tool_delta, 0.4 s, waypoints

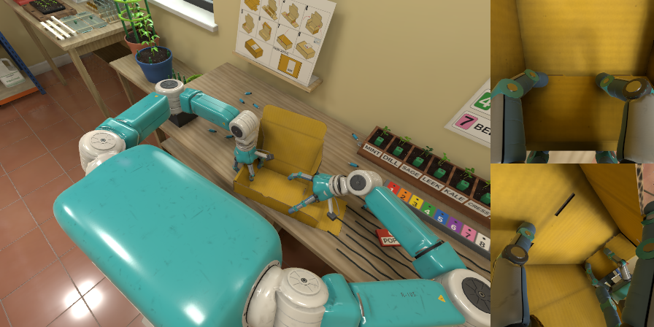R 199 673 418, -60 72 35, -63 -69 36, 102, tips 0 -63 127, 92 0 112, 0 53 123, -89 0 115. L 27 707 520, 8 100 -4, 31 -7 -95, 52, tips 0 43 123, 44 0 123, 0 -22 124, -22 0 124. Base. Camera 733, 2 79 61, 100 -3 0

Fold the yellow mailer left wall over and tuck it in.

R501495508498501499510t500490497i498500502m500500500r506500504 L501499500500500500448t500465487i453500479m500541468r541500467
